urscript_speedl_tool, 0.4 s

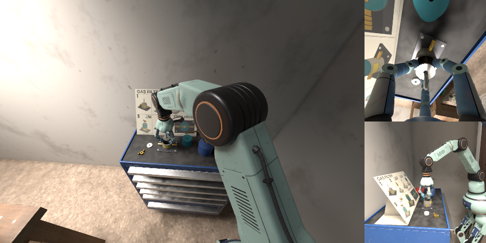R -87 517 459, 0 100 0, -21 0 -98, 34, tips 0 -24 146, 22 12 146, -22 12 146. Base. Camera 589, 0 65 76, 100 0 0

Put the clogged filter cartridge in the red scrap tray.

speedl(in_tool([-0.001, 0.000, -0.100, 0.00, 0.00, 0.00]), a=5)
rq_move(221)
set_thumb([0.000, 0.000, 0.000])
set_index([0.000, 0.000, 0.000])
set_middle([0.000, 0.000, 0.000])
set_base([0.000, 0.000, 0.000])
